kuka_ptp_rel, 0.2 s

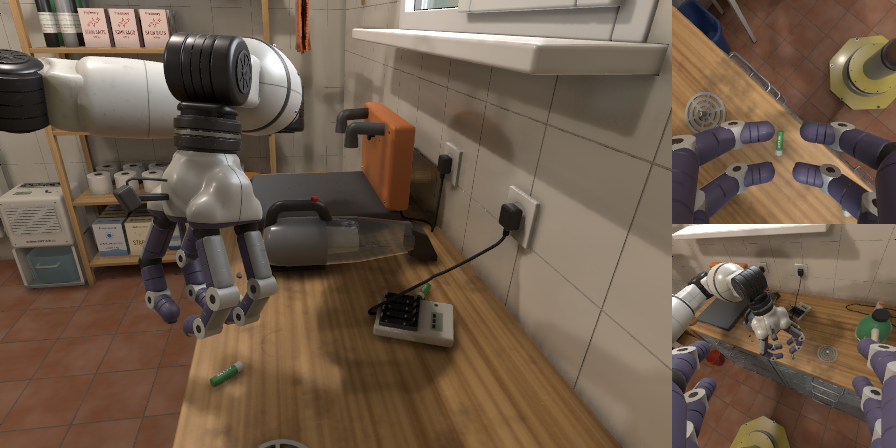R joints 89 24 -45 116 -84 82 -61, 530 66 470, 16 76 -63, 92 -34 -18, 202, tips 29 -117 235, 29 116 235, -29 116 235, -29 -116 235. L joints 75 61 -63 126 -86 89 -123, 562 313 97, 10 -26 -96, -99 8 -12, 30, tips 29 31 211, 29 -24 211, -29 -24 211, -29 24 211. Torso joints 594. Camera 977 36 476, -51 74 -43, 82 58 1

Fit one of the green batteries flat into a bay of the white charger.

L: PTP_REL {A1 -1.98, A2 -1.10, A3 -0.56, A4 -2.05, A5 -0.46, A6 -2.05, A7 -3.95}
L: GRIP(23.0)
L: SET_thumb({thumb_x 0.0, thumb_y -4.1, thumb_z 0.0})
